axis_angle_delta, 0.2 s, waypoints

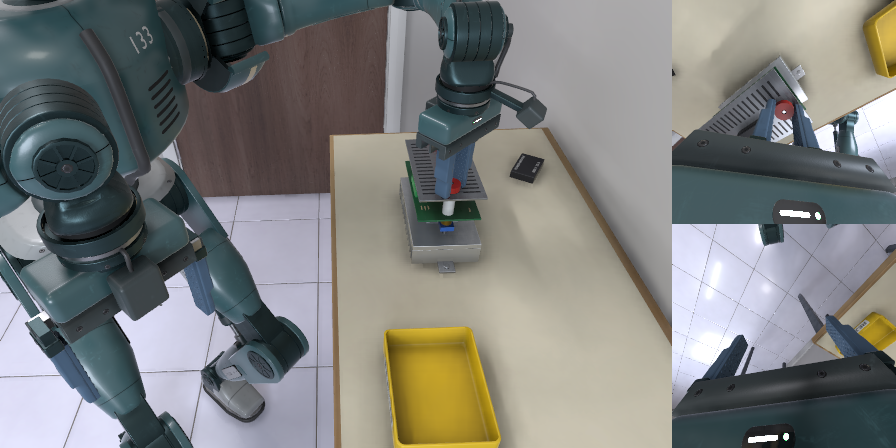R 391 -144 946, 0 0 -100, 0 100 0, 110. L 433 292 890, 0 0 -100, -10 -99 0, 24. Base. Camera 710 -231 1325, -52 54 -66, 74 67 -3

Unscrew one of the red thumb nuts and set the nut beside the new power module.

right position: 0.0 0.0 0.0
left position: 0.0 0.0 0.0; rotation: 0.00 0.00 1.00 27.9; gripper: 1.8
base: 0.0 0.0 0.0
